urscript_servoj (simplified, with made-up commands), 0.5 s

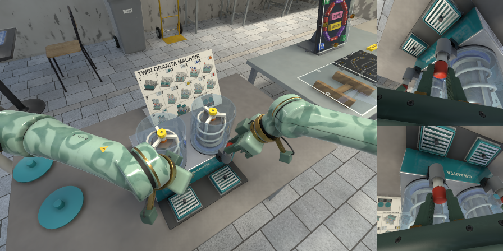R joints 71 51 -79 118 87 -70 26, 462 -128 208, 24 42 -88, -87 50 0, 23. L joints 83 27 -101 133 69 -97 111, 373 26 209, 41 -24 -88, 50 87 0, 23. Torso joints 316. Base. Head 0 49. Camera 153 0 656, 66 0 -75, 0 -100 0
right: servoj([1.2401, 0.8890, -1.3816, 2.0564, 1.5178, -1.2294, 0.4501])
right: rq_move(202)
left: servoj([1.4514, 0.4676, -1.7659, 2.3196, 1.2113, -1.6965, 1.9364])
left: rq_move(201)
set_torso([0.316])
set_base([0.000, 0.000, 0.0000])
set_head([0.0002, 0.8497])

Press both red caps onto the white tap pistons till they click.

right: servoj([1.2220, 0.8695, -1.3938, 2.0253, 1.4979, -1.2257, 0.4404])
right: rq_move(254)
left: servoj([1.4263, 0.4634, -1.7765, 2.2869, 1.1899, -1.6728, 1.9100])
left: rq_move(223)
set_base([0.000, 0.000, 0.0005])
set_head([-0.0014, 0.8495])
